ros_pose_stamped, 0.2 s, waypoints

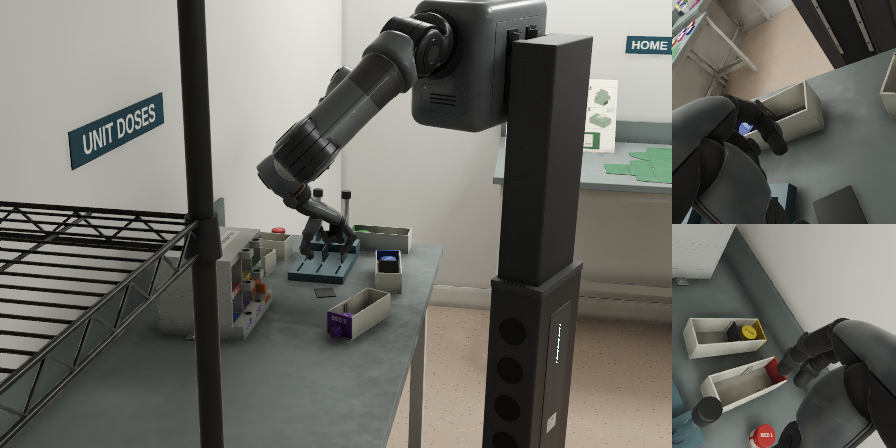R 516 -33 221, 1 -1 -100, 58 82 0, 72, tips 17 3 124, 28 91 125, 6 91 124, -13 40 67. L 312 161 92, 0 -1 -100, 57 82 -1, 37, tips 17 -8 117, 27 -80 112, 6 -44 75, -13 -40 67. Base. Camera -805 1634 771, 57 -76 -31, -80 -60 0
right_pose: {position: {x: 0.5162, y: -0.0325, z: 0.2208}, orientation: {x: 0.302, y: 0.953, z: -0.002, w: 0.006}}
right_gripper: {position: 0.0715}
right_thumb: {thumb_x: 0.0172, thumb_y: 0.0028, thumb_z: 0.1238}
right_index: {index_x: 0.0276, index_y: 0.0908, index_z: 0.1246}
right_middle: {middle_x: 0.0056, middle_y: 0.0907, middle_z: 0.1244}
right_ring: {ring_x: -0.0131, ring_y: 0.0402, ring_z: 0.0666}
left_pose: {position: {x: 0.3118, y: 0.1615, z: 0.0917}, orientation: {x: 0.299, y: 0.954, z: -0.007, w: 0.003}}
left_gripper: {position: 0.0365}
left_thumb: {thumb_x: 0.0170, thumb_y: -0.0085, thumb_z: 0.1172}
left_index: {index_x: 0.0269, index_y: -0.0796, index_z: 0.1118}
left_middle: {middle_x: 0.0056, middle_y: -0.0435, middle_z: 0.0751}
left_ring: {ring_x: -0.0131, ring_y: -0.0404, ring_z: 0.0668}
base: {forward: 0.0000, left: 0.0000, turn_left: 0.000}

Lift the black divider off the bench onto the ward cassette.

right_gripper: {position: 0.0718}
right_thumb: {thumb_x: 0.0170, thumb_y: 0.0025, thumb_z: 0.1238}
right_index: {index_x: 0.0276, index_y: 0.0915, index_z: 0.1246}
right_middle: {middle_x: 0.0056, middle_y: 0.0912, middle_z: 0.1244}
right_ring: {ring_x: -0.0131, ring_y: 0.0406, ring_z: 0.0663}
left_pose: {position: {x: 0.3117, y: 0.1617, z: 0.0918}, orientation: {x: 0.299, y: 0.954, z: -0.007, w: 0.003}}
left_gripper: {position: 0.0306}
left_thumb: {thumb_x: 0.0170, thumb_y: -0.0158, thumb_z: 0.1129}
left_index: {index_x: 0.0265, index_y: -0.0752, index_z: 0.1108}
left_middle: {middle_x: 0.0056, middle_y: -0.0435, middle_z: 0.0742}
left_ring: {ring_x: -0.0131, ring_y: -0.0404, ring_z: 0.0657}
